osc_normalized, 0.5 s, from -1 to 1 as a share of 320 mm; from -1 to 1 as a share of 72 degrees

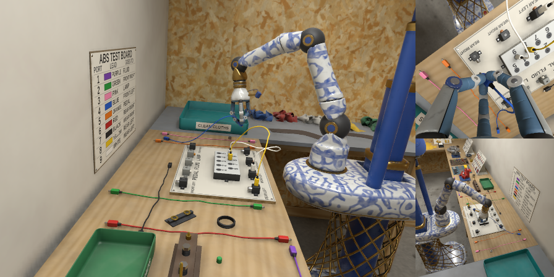R 406 -188 167, -13 20 -97, 89 46 -3, 6, tips 0 -7 143, 11 4 146, -14 5 146. Base. Camera 524 1164 516, 2 -95 -31, -100 -5 8

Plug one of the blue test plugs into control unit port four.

[0.213, 0.368, -0.015, 0.141, -0.281, 0.335, 0.81, 0.000, -0.003, 0.003, 0.000, 0.000, 0.000, 0.000, 0.000, 0.000, 0.000, 0.000, 0.000]
